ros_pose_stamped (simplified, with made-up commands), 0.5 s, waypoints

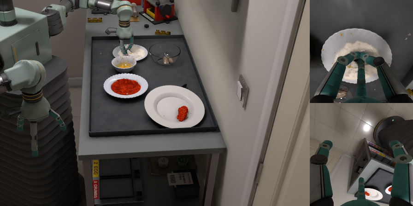R 417 -320 229, 0 0 -100, -50 86 0, 142, tips 0 -82 147, 71 41 147, -71 41 147. L 176 633 27, 0 0 -100, -91 41 0, 0, tips 0 4 148, 7 -5 149, -7 -4 149. Base. Camera 1189 -1067 1108, -35 73 -59, 89 46 3
right_pose: {position: {x: 0.4168, y: -0.3198, z: 0.2291}, orientation: {x: 0.261, y: -0.965, z: -0.001, w: 0.001}}
right_gripper: {position: 0.1421}
right_thumb: {thumb_x: 0.0000, thumb_y: -0.0821, thumb_z: 0.1466}
right_index: {index_x: 0.0707, index_y: 0.0408, index_z: 0.1467}
right_middle: {middle_x: -0.0707, middle_y: 0.0408, middle_z: 0.1467}
left_pose: {position: {x: 0.1759, y: 0.6325, z: 0.0272}, orientation: {x: -0.542, y: 0.840, z: -0.002, w: 0.002}}
left_gripper: {position: 0.0000}
left_thumb: {thumb_x: 0.0000, thumb_y: 0.0044, thumb_z: 0.1484}
left_index: {index_x: 0.0070, index_y: -0.0046, index_z: 0.1487}
left_middle: {middle_x: -0.0071, middle_y: -0.0045, middle_z: 0.1491}
base: {forward: 0.0000, left: 0.0000, turn_left: 0.000}

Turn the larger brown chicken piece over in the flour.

right_pose: {position: {x: 0.4165, y: -0.3205, z: 0.2292}, orientation: {x: 0.261, y: -0.965, z: -0.002, w: 0.001}}
right_thumb: {thumb_x: 0.0000, thumb_y: -0.0826, thumb_z: 0.1466}
left_pose: {position: {x: 0.1592, y: 0.6333, z: 0.0227}, orientation: {x: -0.542, y: 0.841, z: 0.001, w: -0.001}}
left_thumb: {thumb_x: 0.0000, thumb_y: -0.0041, thumb_z: 0.1440}
left_index: {index_x: -0.0022, index_y: 0.0014, index_z: 0.1433}
left_middle: {middle_x: 0.0034, middle_y: 0.0016, middle_z: 0.1429}
base: {forward: 0.0000, left: -0.0002, turn_left: 0.000}
